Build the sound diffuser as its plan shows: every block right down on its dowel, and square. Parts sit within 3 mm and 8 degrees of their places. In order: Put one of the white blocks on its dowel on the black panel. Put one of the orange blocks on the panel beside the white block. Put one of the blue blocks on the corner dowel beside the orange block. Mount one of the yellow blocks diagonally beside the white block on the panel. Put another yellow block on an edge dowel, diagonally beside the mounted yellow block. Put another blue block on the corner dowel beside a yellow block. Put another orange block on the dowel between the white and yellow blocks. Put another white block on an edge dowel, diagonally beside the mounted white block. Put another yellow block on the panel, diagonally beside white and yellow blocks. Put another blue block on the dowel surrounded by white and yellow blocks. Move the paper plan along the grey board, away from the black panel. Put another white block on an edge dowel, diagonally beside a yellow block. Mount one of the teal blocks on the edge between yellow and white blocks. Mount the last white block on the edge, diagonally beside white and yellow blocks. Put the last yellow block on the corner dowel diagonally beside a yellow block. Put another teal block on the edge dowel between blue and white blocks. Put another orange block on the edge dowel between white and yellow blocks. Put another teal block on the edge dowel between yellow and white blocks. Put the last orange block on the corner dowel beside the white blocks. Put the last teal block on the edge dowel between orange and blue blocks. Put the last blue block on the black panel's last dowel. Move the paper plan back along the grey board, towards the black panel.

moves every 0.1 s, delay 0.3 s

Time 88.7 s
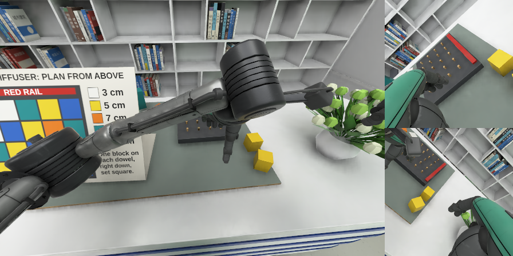C541 R576533279499600499480500598096t515488623i523605624m506606625r490540567l479539560e618512184 L519564310501600500500500400096t515512623i521394624m504394625r487393622l472396602e441552285 E500522

R480487529491497514500t500511501i500490500m500488500e515505556
R481488528492497515500t500509500i500496500m500494500e507499547
R481488528491498516500t500502500i500497500m500495500e497482532
R479486530491498516500t500502500m500496500
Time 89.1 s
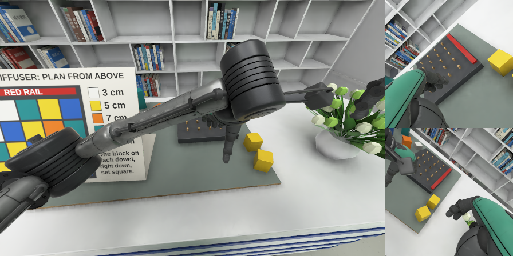C541 R569529288483598489476507597073t515502625i524589626m506592625r490540567l479539560e624512203 L519564309501600500500500400096t515512623i521394624m504394625r487393622l472396602e441552285 E500522

R477486532490497516500t500503500i500498500m500498500r500501499
R476488533491497517500t501515499i499493500m500494499r500500497l500500498
R476492533491497518500t500501500i500499500m500499500r500500499l500500499e489485537
R476496533491498518500i500502500l500499500e492496540
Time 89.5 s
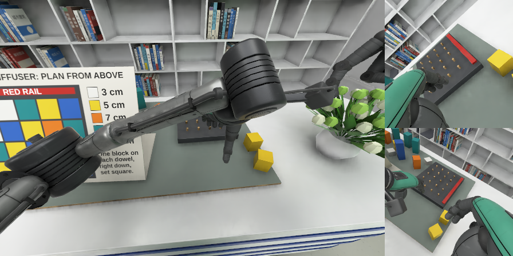C541 R561524298466591476470513595065t515506625i524586626m506587625r490540567l479539560e620501216 L519564309501600500500500400096t515512623i521394624m504394625r487393622l472396602e441552285 E500522

R477505533490498517500l500500501e493505542
R477516532490497517500e494513542
R480528527492498515500e498521536
R485536520495499511500e502525526
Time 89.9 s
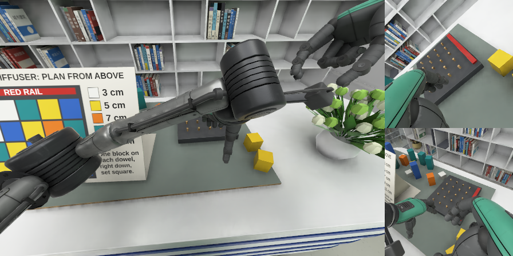C541 R550521311448577463462518591060t515509625i524585626m506585625r490540566l479539559e616498232 L519564310501600500500500400096t515512623i521394624m504394625r487393622l472396602e441552285 E500522

R491536510497500506500e505525515
R496529503499500503500e505521508
R498518500e504513502
R499508500e502507501
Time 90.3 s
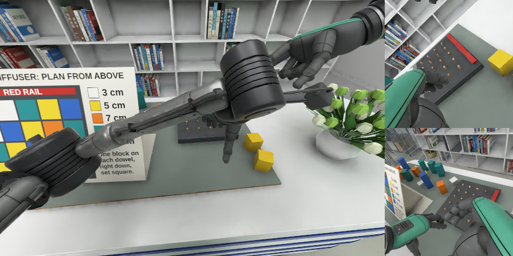C541 R542532320437562453455520587063t515508625i524586626m506585625r490540566l479539559e616507244 L519564310501600500500500400096t515512623i521394624m504394625r487393622l472396602e441552285 E500522

Re501502500
hold
hold
hold
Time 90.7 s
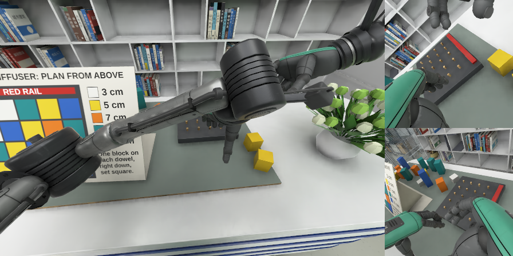C541 R542538321436560453455520587063t515508625i524586626m506585625r490540566l479539559e617510244 L519564309501600500500500400096t515512623i521394624m504394625r487393622l472396602e441552285 E500522

hold
hold
Li501500500r500511501l500502501
Li502500500m501500500r500542494l502524507
Li502500500m502500500r502563467l506554496
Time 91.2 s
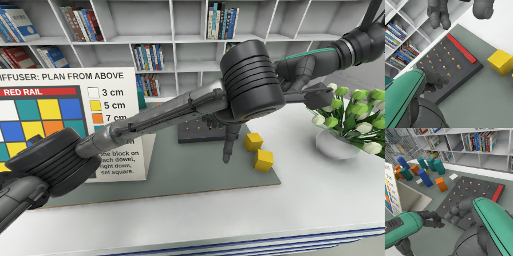C541 R542538321436560453455520587063t515508625i524586626m506585625r490540566l479539559e617511244 L519564310501600500500500400096t515512623i521394624m504394625r487393622l472396602e441552285 E500522

Lr503551448l507561468
Ll505539455
Ll501511465
Ll500499484
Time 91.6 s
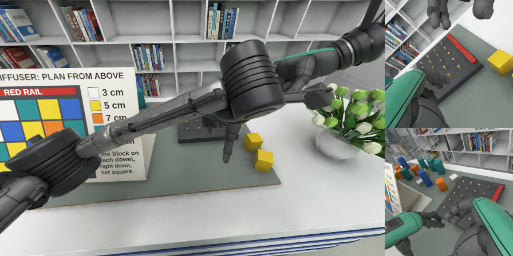C541 R542538321436560453455520587063t515508625i524586626m506585625r490540566l479539559e617511244 L519564310501600500500500400096t515512623i523395624m505394625r488450603l476437606e441552285 E500522

Lr500499495l500499494
Le495489502
Le489473505
Le485461506
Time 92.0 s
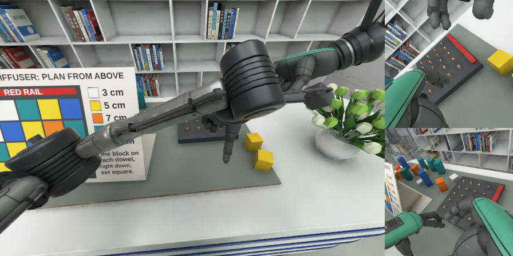C541 R542538321436560453455520587063t515508625i524586626m506585625r490540566l479539559e617511244 L519564310501600500500500400096t515512623i523394624m506394625r490461570l478461562e441552285 E500522

Le485457504
L500498500e487454501
L500498500e489453498
Le491452495
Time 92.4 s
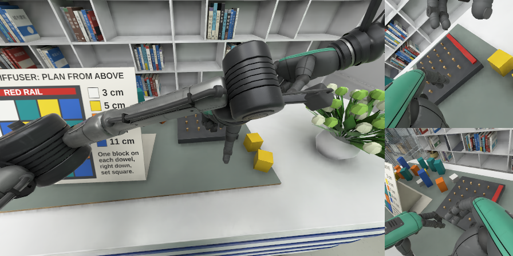C541 R542538321436560453455520587063t515508625i524586626m506585625r490540566l479539559e617511244 L519564309500600500499500400096t515512623i523394624m506394625r490460566l478461560e436539287 E500522

Le494454493
R500500500 L500498500e498453490
Le501455488
Le503453484
